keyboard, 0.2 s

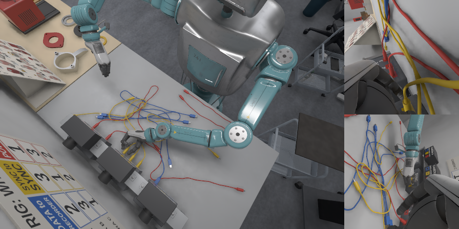R -286 631 454, -25 95 -17, 56 0 -83, 12, tips 15 28 124, 15 66 125, 6 44 74. L -182 775 127, -53 51 -67, 78 -1 -62, 12, tips 15 -28 124, 15 -66 125, 6 -43 74. Base. Camera 809, 4 93 37, 100 -4 0

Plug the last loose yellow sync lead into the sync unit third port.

L> x7 thumb 0 -6 0 index 0 4 0
